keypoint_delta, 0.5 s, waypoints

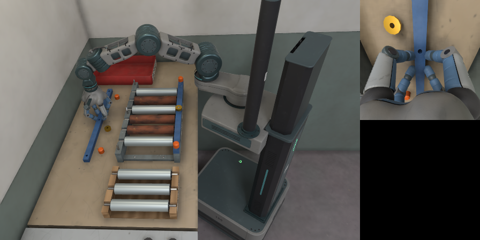R -426 909 962, 0 100 0, -67 0 74, 34, tips 0 -26 156, 26 0 157, 0 27 157, -26 0 156. Base. Camera 933, -4 71 71, 100 5 0

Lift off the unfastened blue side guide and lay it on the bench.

R500500500509501490491501510t500493501i507500500m500507500r493500500 B500500500
